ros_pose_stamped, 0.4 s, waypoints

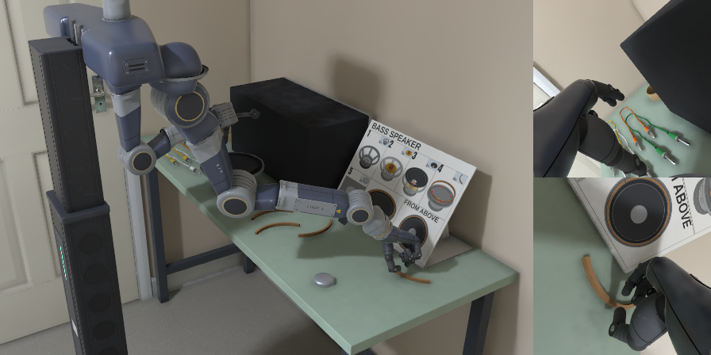R 590 -419 21, 4 -40 -92, 100 10 0, 9, tips 17 30 106, 18 64 108, 6 43 75, -10 40 66, -21 40 59. L 491 403 169, 18 48 -86, -30 -81 -51, 94, tips 15 8 124, 24 -101 125, 6 -101 125, -10 -40 66, -22 -39 59. Base. Camera -394 -1362 930, 46 77 -44, 86 -52 0
right_pose: {position: {x: 0.5899, y: -0.4189, z: 0.0212}, orientation: {x: 0.658, y: 0.725, z: -0.137, w: 0.151}}
right_gripper: {position: 0.0085}
right_thumb: {thumb_x: 0.0174, thumb_y: 0.0301, thumb_z: 0.1060}
right_index: {index_x: 0.0179, index_y: 0.0639, index_z: 0.1076}
right_middle: {middle_x: 0.0061, middle_y: 0.0434, middle_z: 0.0746}
right_ring: {ring_x: -0.0099, ring_y: 0.0403, ring_z: 0.0663}
right_little: {little_x: -0.0212, little_y: 0.0396, little_z: 0.0591}
left_pose: {position: {x: 0.4910, y: 0.4030, z: 0.1692}, orientation: {x: -0.949, y: 0.172, z: -0.049, w: 0.260}}
left_gripper: {position: 0.0936}
left_thumb: {thumb_x: 0.0151, thumb_y: 0.0078, thumb_z: 0.1243}
left_index: {index_x: 0.0242, index_y: -0.1012, index_z: 0.1255}
left_middle: {middle_x: 0.0061, middle_y: -0.1006, middle_z: 0.1254}
left_ring: {ring_x: -0.0100, ring_y: -0.0403, ring_z: 0.0660}
left_little: {little_x: -0.0215, little_y: -0.0390, little_z: 0.0593}
base: {forward: 0.0000, left: 0.0000, turn_left: 0.000}

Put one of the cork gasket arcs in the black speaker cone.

right_pose: {position: {x: 0.5903, y: -0.4184, z: 0.0011}, orientation: {x: 0.654, y: 0.727, z: -0.141, w: 0.153}}
right_gripper: {position: 0.0083}
right_thumb: {thumb_x: 0.0174, thumb_y: 0.0300, thumb_z: 0.1053}
right_index: {index_x: 0.0171, index_y: 0.0639, index_z: 0.1076}
right_middle: {middle_x: 0.0060, middle_y: 0.0435, middle_z: 0.0749}
right_ring: {ring_x: -0.0099, ring_y: 0.0404, ring_z: 0.0664}
right_little: {little_x: -0.0209, little_y: 0.0396, little_z: 0.0591}
left_pose: {position: {x: 0.4915, y: 0.4030, z: 0.1690}, orientation: {x: -0.949, y: 0.172, z: -0.049, w: 0.260}}
left_gripper: {position: 0.0934}
left_thumb: {thumb_x: 0.0152, thumb_y: 0.0078, thumb_z: 0.1243}
left_middle: {middle_x: 0.0060, middle_y: -0.1011, middle_z: 0.1254}
left_ring: {ring_x: -0.0101, ring_y: -0.0404, ring_z: 0.0654}
left_little: {little_x: -0.0208, little_y: -0.0393, little_z: 0.0586}
base: {forward: 0.0000, left: 0.0002, turn_left: 0.000}
